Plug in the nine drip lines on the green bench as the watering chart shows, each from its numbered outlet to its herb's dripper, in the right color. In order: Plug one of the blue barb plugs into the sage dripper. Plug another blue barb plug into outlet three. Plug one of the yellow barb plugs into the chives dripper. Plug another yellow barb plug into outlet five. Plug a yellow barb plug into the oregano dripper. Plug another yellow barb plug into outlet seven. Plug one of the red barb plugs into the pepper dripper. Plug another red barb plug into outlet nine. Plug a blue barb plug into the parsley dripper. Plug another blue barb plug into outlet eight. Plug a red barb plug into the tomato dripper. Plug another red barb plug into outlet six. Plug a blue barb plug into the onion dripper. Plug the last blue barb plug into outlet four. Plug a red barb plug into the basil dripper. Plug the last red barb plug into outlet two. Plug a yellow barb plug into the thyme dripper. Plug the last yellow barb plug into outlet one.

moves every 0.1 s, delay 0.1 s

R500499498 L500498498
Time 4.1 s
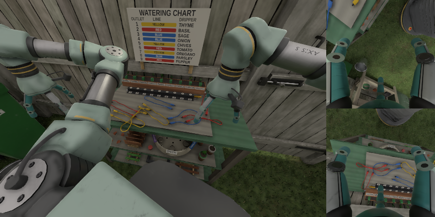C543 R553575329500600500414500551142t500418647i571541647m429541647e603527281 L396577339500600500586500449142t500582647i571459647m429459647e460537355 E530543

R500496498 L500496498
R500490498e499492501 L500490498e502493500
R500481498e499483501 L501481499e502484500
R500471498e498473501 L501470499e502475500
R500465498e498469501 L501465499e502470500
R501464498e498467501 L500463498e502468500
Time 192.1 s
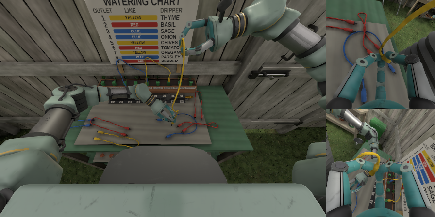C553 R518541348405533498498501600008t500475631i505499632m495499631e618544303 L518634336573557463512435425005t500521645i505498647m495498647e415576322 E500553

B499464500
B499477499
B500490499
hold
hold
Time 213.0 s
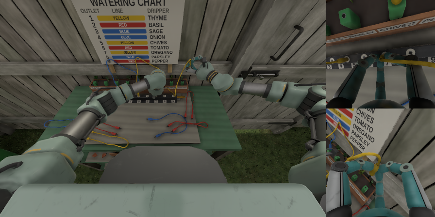C552 R545584401448503586586502552007t500475631i505499632m495499631e623561304 L490641394486589543594499533004t500518643i504496649m495497647e443585326 E500553

L499515500t500470481
L500515500
L501515499
L500514498
L500512498
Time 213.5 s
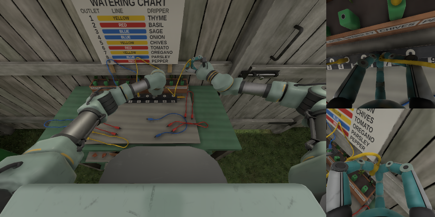C552 R545584401448503586586502552007t500475631i505499632m495499631e623561304 L490641394486589543594499533004t500517643i505496649m496496647e443585326 E500553

L499508498
L499504498
L499503498
hold
hold
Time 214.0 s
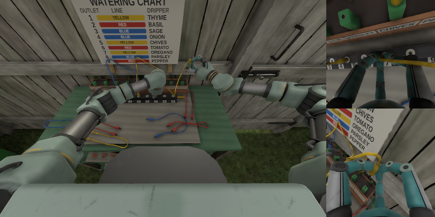C553 R545585401448503586586502552007t500475631i505499632m495499631e623561303 L490640393486590542594500533004t500517643i505496649m495496647e443585325 E500553

hold
L500504498
hold
hold
L500502499
L499500499
L499499499
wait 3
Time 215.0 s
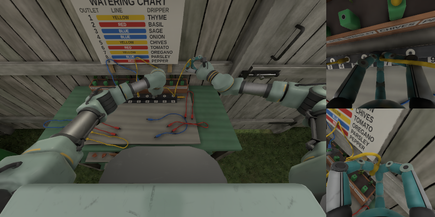C553 R545585400448503586586502552007t500475631i505499632m495499631e623560303 L490640393486590541594500533004t500518644i504496649m495496647e443584325 E500553

Lt500503498i482512485m514509489
Lt500518499i503500498m499500498
Lt500516497
Lt500517497
Lt500506502m501499500
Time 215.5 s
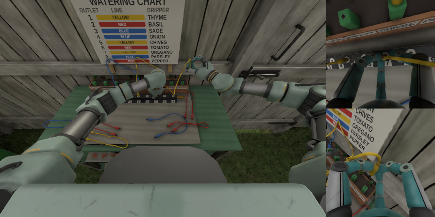C553 R545585400448503586586502552007t500475631i505499632m495499631e623560302 L490640393486590541594500533016t500533642i508497647m494498645e443585325 E500553

Lt500499504
Lt500495505
hold
hold
hold
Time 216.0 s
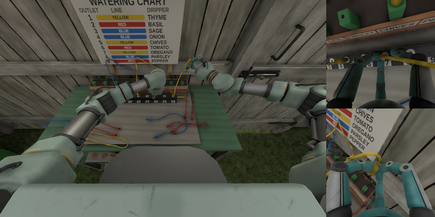C553 R545585400448503586586502552007t500475631i505499632m495499631e623560302 L490640393486590541594500533018t500534646i508496647m494497646e443585325 E500553

hold
L499496499
L499494499
hold
L499495498
hold
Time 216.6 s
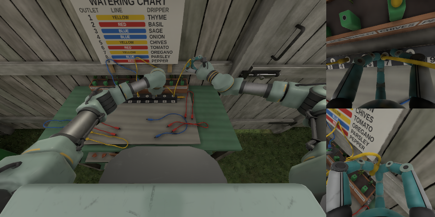C553 R545585400448503586586502552007t500475631i505499632m495499631e623560302 L490640393486590541594500533018t500534647i508496647m494497646e442584325 E500553

hold
hold
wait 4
Lt500495500i494502500m503501501
hold
Lt500495500i494503499m504502500
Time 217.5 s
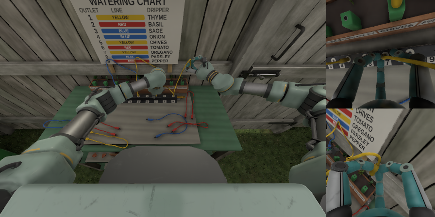C553 R545585400448503586586502552007t500475631i505499632m495499631e623560302 L490639392486590541594500533015t500532647i507496648m494497647e442584325 E500553

Lt500495500i493503498m506503499
Lt500495500m503501499
Lt500495500
Lt500495500
Lt500499500m505501498
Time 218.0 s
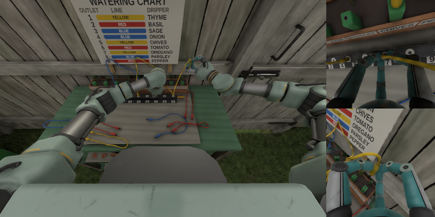C553 R545585400448503586586502552007t500475631i505499632m495499631e623560302 L490639393486590541594500533009t500525647i506498649m494498648e442584325 E500553

Lt500486494i477513484m523511485
Lt500473485i462521465m537520467
Lt500464476i455525446m544524449
Lt500465477i456524447m543523450
hold
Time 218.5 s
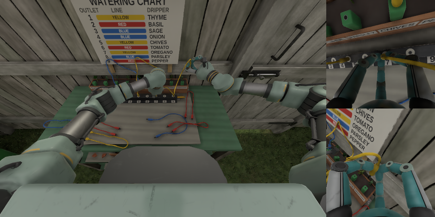C553 R545585400448503586586502552007t500475631i505499632m495499631e623560302 L490639392486590541594500533005t500521645i505498648m495499648e442584325 E500553

Lt500467479
Lt500468479
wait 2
L501499499
L501501499
L501505499
L501508499
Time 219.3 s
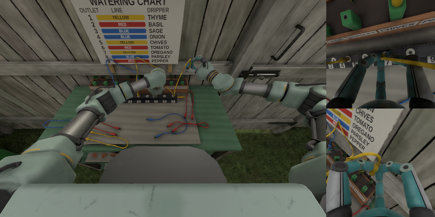C553 R545585400448503586586502552007t500475631i505499632m495499631e623560302 L490639393485590541594500533004t500520645i505498649m495498648e443584325 E500553

L501513499
L501516498
L501518497t500469480
L501518496i455525447
L500518497t500470481
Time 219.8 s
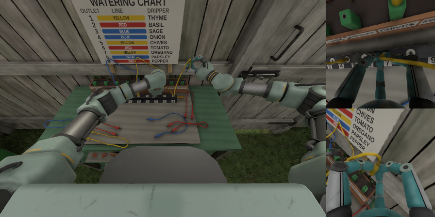C552 R545584401448503586586502552007t500475631i505499632m495499631e623561304 L490641394486589543594499533004t500518643i507497649m498497647e443585326 E500553

L498517498
L498515500t500471482
L498511501m539525452
L499511501
L500511500
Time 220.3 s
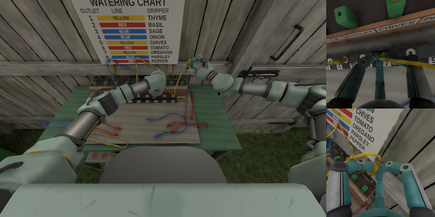C552 R545585401448503586586502552007t500475631i505499632m495499631e623561304 L490642394486589542594499533004t500518643i508497650m499496647e443586326 E500553

hold
L499509499
L498504499
L498500499
L498499499
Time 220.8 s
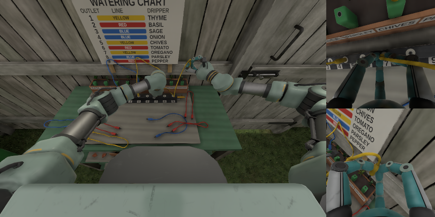C553 R545585401448503586586502552007t500475631i505499632m495499631e623561304 L490642393486590542594500533004t500518643i508497650m499496647e444586325 E500553

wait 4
Li453525446
L499499499
L499497499
L499495499
L499494499
